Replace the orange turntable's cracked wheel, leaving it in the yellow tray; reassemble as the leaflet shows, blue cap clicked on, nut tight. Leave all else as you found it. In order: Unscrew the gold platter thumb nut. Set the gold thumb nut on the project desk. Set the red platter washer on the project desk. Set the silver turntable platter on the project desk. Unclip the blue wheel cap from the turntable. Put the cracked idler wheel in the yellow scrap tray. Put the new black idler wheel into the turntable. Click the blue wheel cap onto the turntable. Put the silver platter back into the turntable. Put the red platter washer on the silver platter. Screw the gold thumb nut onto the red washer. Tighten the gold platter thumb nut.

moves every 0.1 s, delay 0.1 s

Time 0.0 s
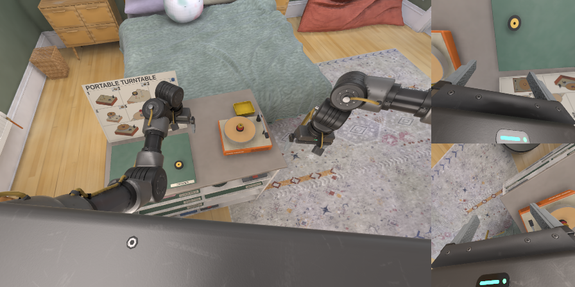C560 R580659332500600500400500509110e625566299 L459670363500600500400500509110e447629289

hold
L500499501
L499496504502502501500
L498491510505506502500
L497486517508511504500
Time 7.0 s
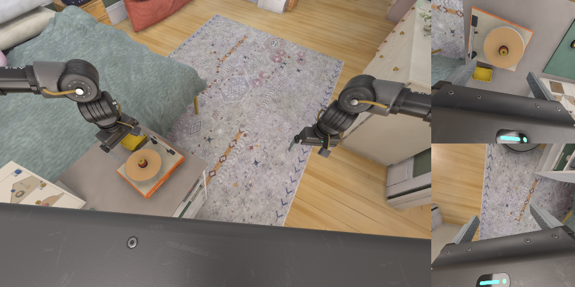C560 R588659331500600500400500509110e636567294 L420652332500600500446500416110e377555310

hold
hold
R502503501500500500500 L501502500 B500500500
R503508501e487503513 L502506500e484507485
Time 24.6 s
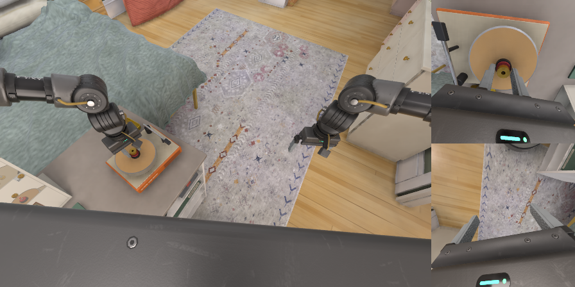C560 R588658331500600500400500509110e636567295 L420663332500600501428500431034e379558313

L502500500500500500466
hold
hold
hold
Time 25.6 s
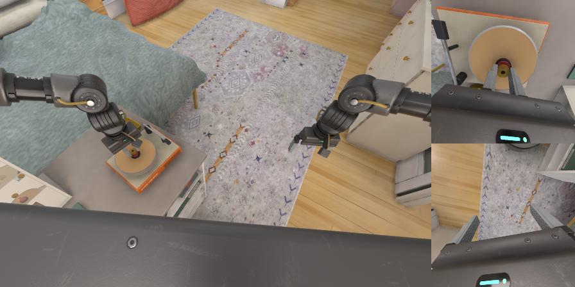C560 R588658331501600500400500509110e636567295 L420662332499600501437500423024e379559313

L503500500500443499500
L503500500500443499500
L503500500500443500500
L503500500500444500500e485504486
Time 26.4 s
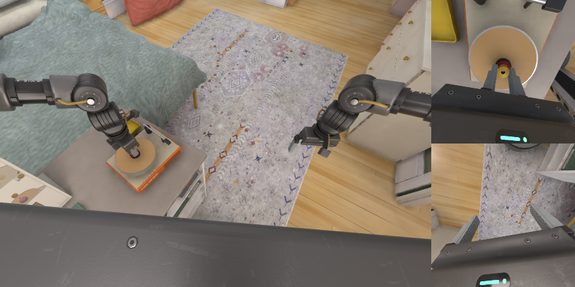C560 R588658331501600500400500509110e636567295 L420662332500600500581500442024e378563311

L503500499501443500500
L503500499500444500500
L503500499500444500500
L503500499500444500500
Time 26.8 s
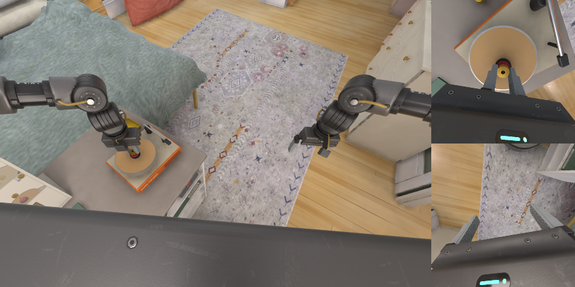C560 R588658331501600500400500509110e636567295 L420662332500600500598500521024e377565310

L503500499500443500500e486503486
L503500499500444500500
L503500500500444500500
L503500500500444499500
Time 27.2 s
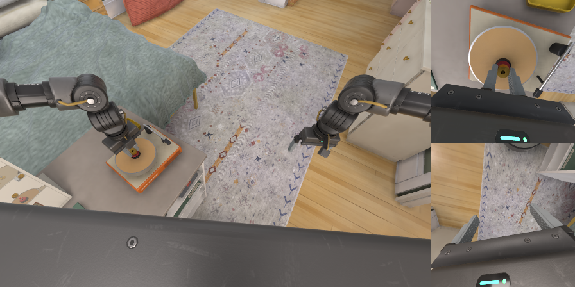C560 R588658331501600500400500509110e636567295 L420662332499600500551500586024e377567309

L503500500501444500500
L503500500501444500500e487503486
L503500500501444500500
L503500500501443499500
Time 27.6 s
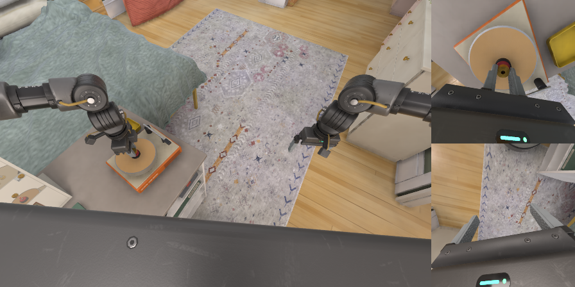C560 R588658331501600500400500509110e636567295 L420662332499600500473500596024e377569308

L503500500501443499500e487502486
L503500500501444500500
L503500500500445500500
L503500500500443500500
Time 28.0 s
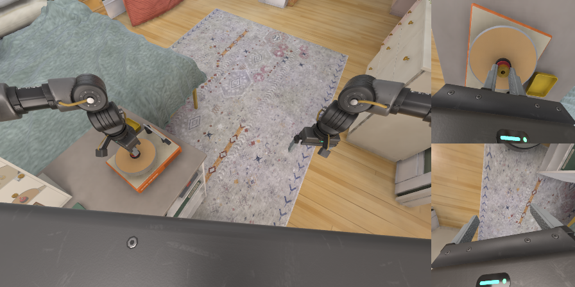C560 R588658331501600500400500509110e636567295 L420662332499600500411499545024e376570308

L503500500501447500510
L503500500501466500500
hold
hold
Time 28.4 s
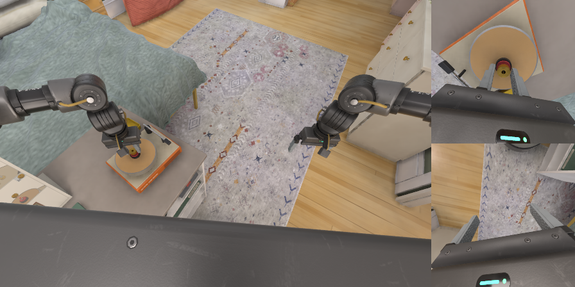C560 R588658331500600500400500509110e636567295 L420662332500600501403500478034e376572307

L502501499499504500500
L502501499499523500500e488496489
L502501499500543500500
L503500499500554500500
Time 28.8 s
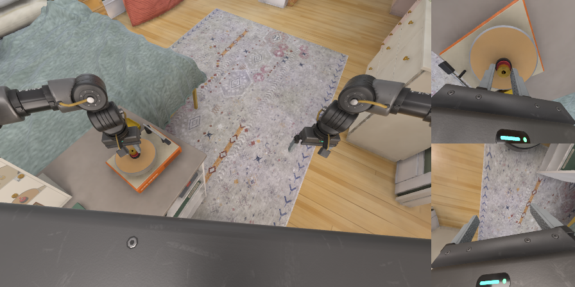C560 R588658331501600500400500509110e636567295 L420662332500600500401500489034e376572307

L502500499499556500500e488494490
L502500500499557500500
L502501500500556500500
L503501499500556501500
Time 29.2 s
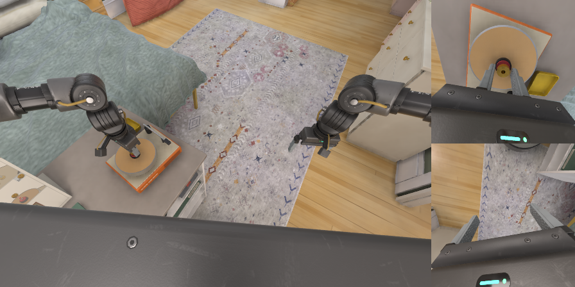C560 R588658331500600500400500509110e636567295 L420662332500600500423500564034e376570307

L502500499500555501500e490495491
L502500499499556500500
L502500500499556500500
L502501500500556500500e488493490
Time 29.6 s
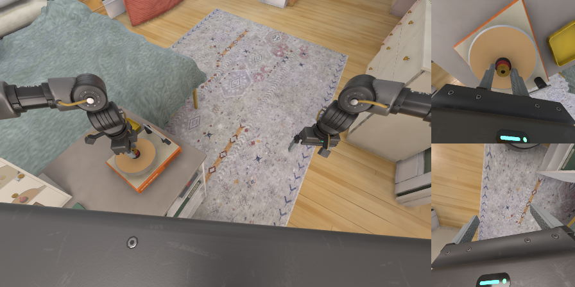C560 R588658331500600500400500509110e636567295 L420662332500600500494500600034e376568308

L502501500500556500500
L502500499500556500500
L503500499500557500500
L503500499500556500500
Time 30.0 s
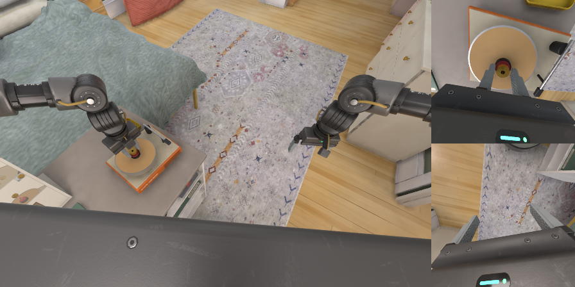C560 R588658331500600500400500509110e636567295 L420662332500600500570500572034e377566309

L502501499500556501500
L502501500500555501500e489494491
L502500500499556500500
L502500500499557500500
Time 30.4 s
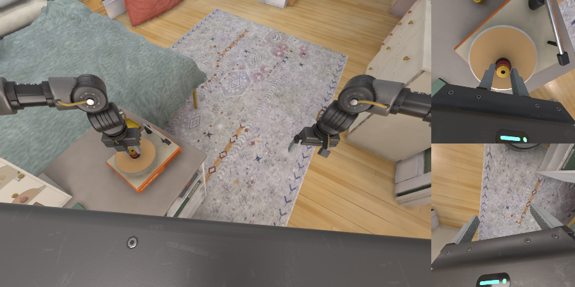C560 R588658331501600500400500509110e636567295 L420662332500600501600500498034e377564310

L502501499500556500500
L503501500500556500500e488495490
L502500500500556500500
L502500500500556501500
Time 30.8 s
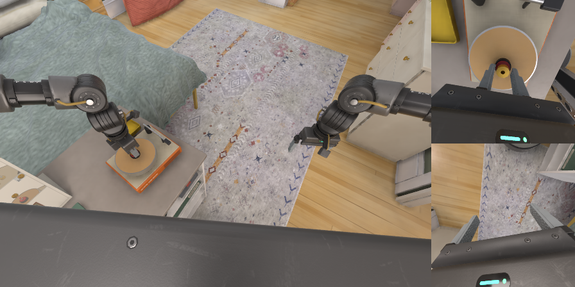C560 R588658331500600500400500509110e636567295 L420662332500600501566500425034e378562311

L502501499499555501500
L503500500499556500500e490493492
L502500500499556500500
L502500499500556500500
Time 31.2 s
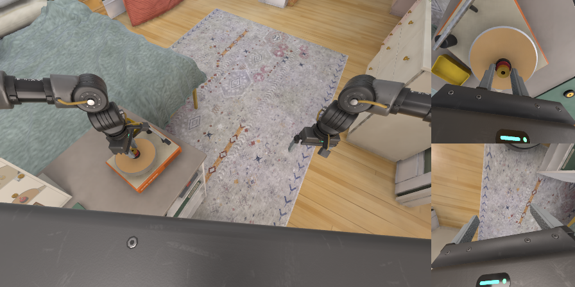C560 R588658331500600500400500509110e636567295 L420662332500600500490500400034e378560312

L502501499500553500500
L502501499500533500500
hold
hold
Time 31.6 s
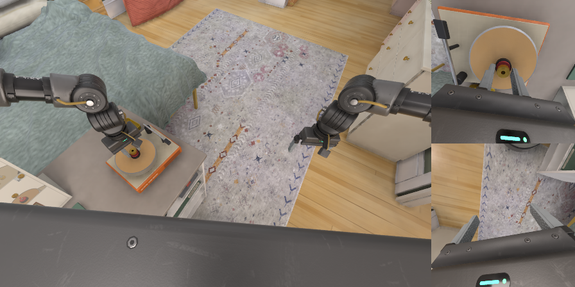C560 R588658331500600500400500509110e636567295 L420662332500600501429501430034e379558312

L502500500499500500466
hold
hold
hold
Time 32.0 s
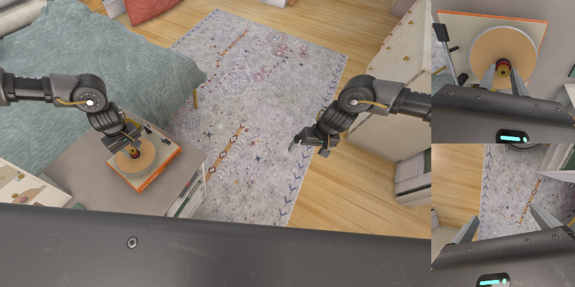C560 R588658331500600500400500509110e636567295 L420662332500600500428500431027e379558312

L502501500500496501500
L502501500500478500500
L503501500500458500500
L503501500500448500500e486504487
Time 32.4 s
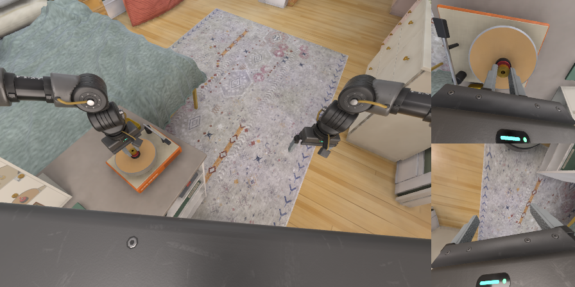C560 R588658331500600500400500509110e636567295 L420662332500600500437500422024e379559312

L503501500500446500500
L503501500500446500500
L502501500501446500500
L502501500501447500500
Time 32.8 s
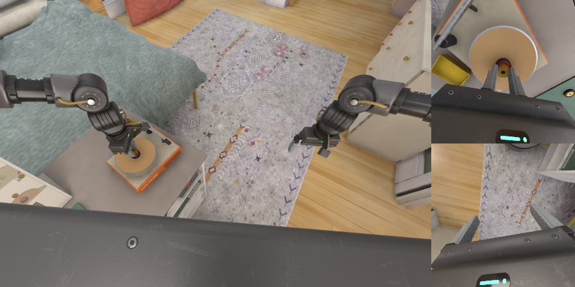C560 R588658331501600500400500509110e636567295 L420662332500600500510500401024e378561312

L502501500501446500500e486505486
L503501499501446500500
L503501499501446500500
L503501499500446500500
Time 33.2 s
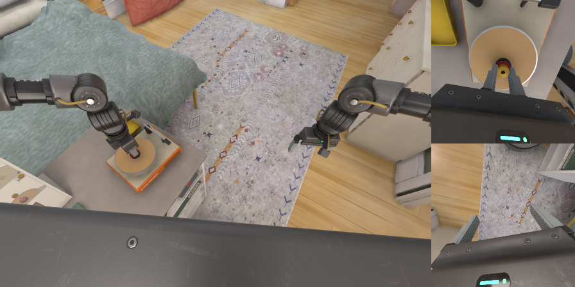C560 R588658331500600500400500509110e636567295 L420662332500600500577500437024e378562311

L503501499500446500500
L503501499500446500500e486503486
L503500499500450500500
L503499499500468500500
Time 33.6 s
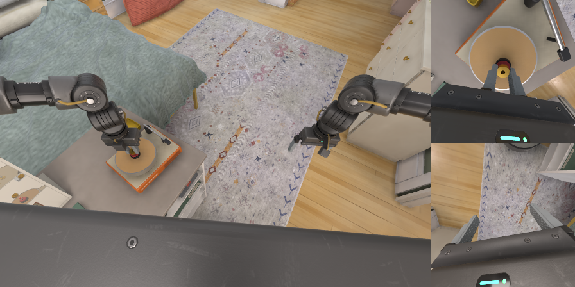C560 R588658331500600500400500509110e636567295 L420662332500600500599500510024e377565310

L503498499500488500500
hold
hold
L503498499500481500500
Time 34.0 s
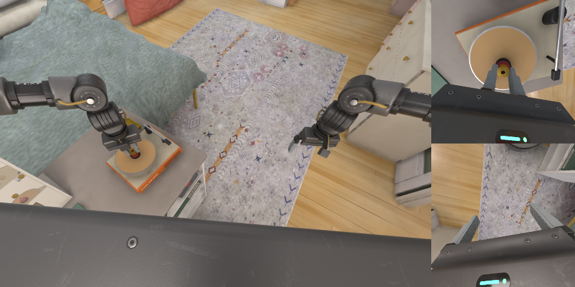C560 R588659331501600500400501509110e636567294 L420662332500600500592500538024e377565309

L503498499500461500500
L503498499500453500500
L503499499500453500500e487502487
L503500499500452500500
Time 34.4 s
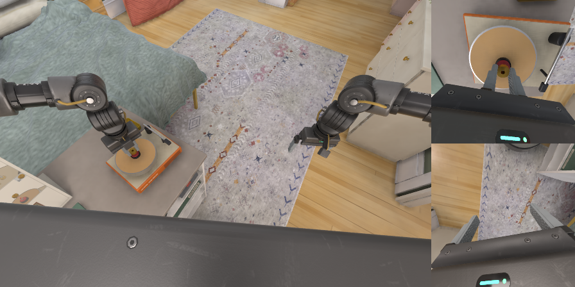C560 R588659331500600500400500509110e636567295 L420662332500600500567500574024e377567309

L503500500500452500500
L503500500500453500500
L503501499500453499500e487502486
L503500499500453499500
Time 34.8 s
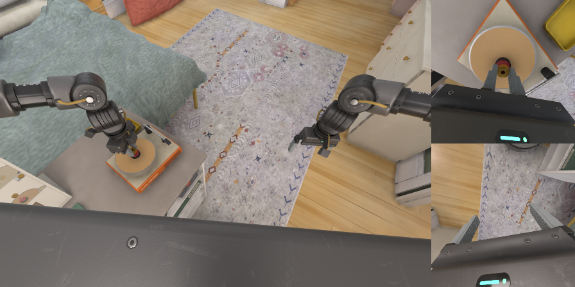C560 R588658331501600500400500509110e636567295 L420661332499600500503500600024e377568308

L503500500500452500500
L503500500500452500500
L503501499500456500500
L503501499500472499500
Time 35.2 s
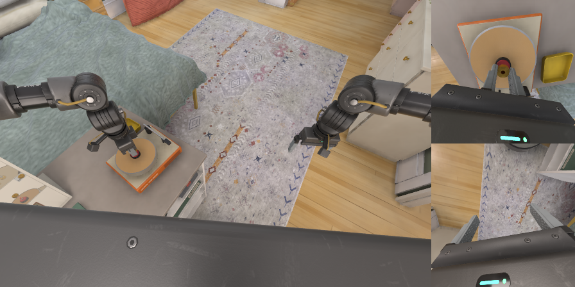C560 R588659331501600500400500509110e636567295 L420661332499600500438499579024e376569308

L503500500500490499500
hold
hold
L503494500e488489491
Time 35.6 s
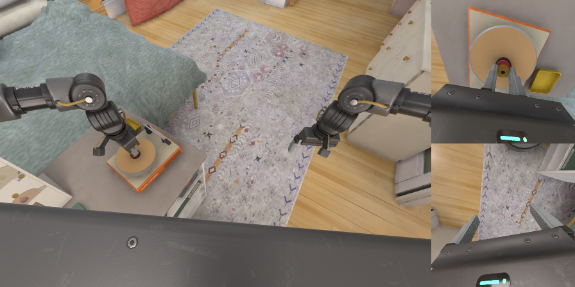C560 R588659331501600500400500509110e636567295 L420661332500600501421500561024e376570307

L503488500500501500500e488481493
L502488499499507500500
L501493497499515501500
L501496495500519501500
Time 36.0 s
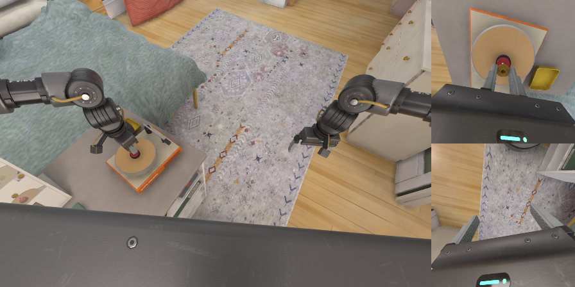C560 R588658331500600500400500509110e636567295 L420657332500600501423500564025e375564308

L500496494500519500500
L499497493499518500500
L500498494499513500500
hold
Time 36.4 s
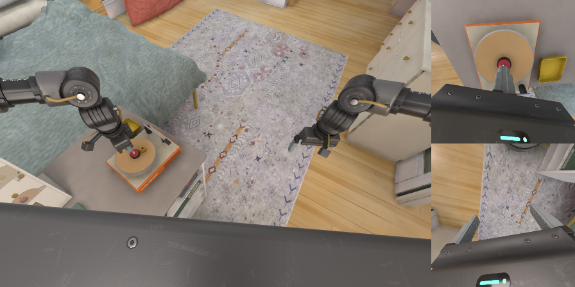C560 R588658331500600500400500509110e636567295 L420656330500600500444500583000e374563307

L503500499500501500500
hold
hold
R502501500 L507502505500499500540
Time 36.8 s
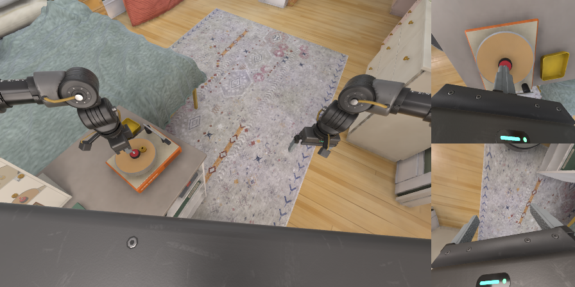C560 R588658331500600500400500509110e636567295 L419655329500600500448500585000e374563307

L513505511500499500540
L519509516500498500540
R501503501500500500500 L520511518500498500532
L516511513499498501500
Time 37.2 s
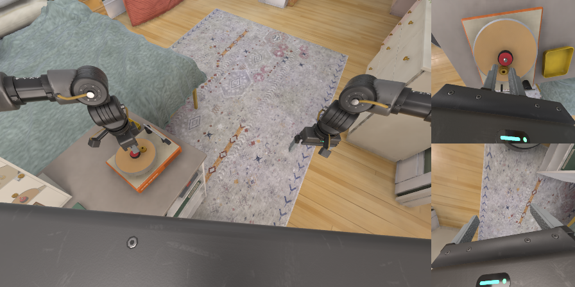C560 R588658331501600501400500509110e636566295 L425658334500600501446499584032e378565311

L509509506
L504506502500499500500
L503504501
hold
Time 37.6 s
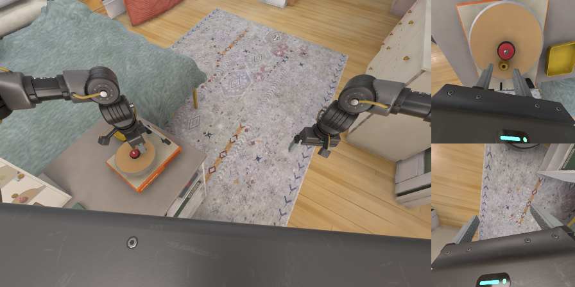C560 R588658331501600501400501509110e636567295 L427661337500600500445500583042e383567314

hold
hold
R502502501
hold
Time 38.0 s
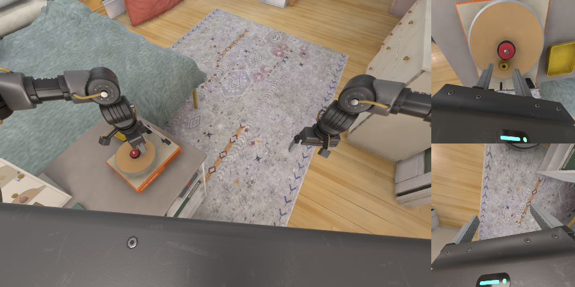C560 R588658331501600501400501509110e636567295 L428661337500600500445500583042e383568314

hold
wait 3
L503501499
L504501499
hold
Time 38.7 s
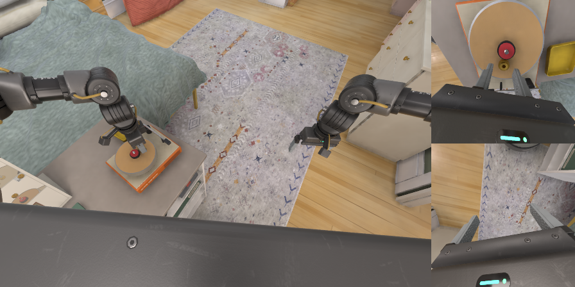C560 R588658331501600501400501509110e636566295 L428661337500600500445500583042e383568314

hold
hold
L503502500504500494500
L503503500507500488500
